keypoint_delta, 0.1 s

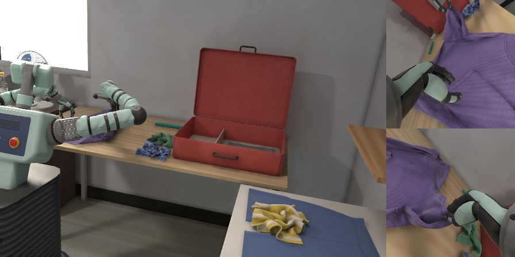R -400 587 1927, 0 100 1, 25 0 97, 0, tips 12 38 102, 17 45 105, 4 45 104. L -702 648 2026, 0 100 0, -96 0 -28, 31, tips 13 -17 105, 18 -61 106, 3 -61 105. Base. Camera 748, 2 31 95, 100 -8 0

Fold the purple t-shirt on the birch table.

R517511495500500500500500500t504521489i499482491m500492496 L512514492504500501496500497t500500500i500500500m500500500 B500500500
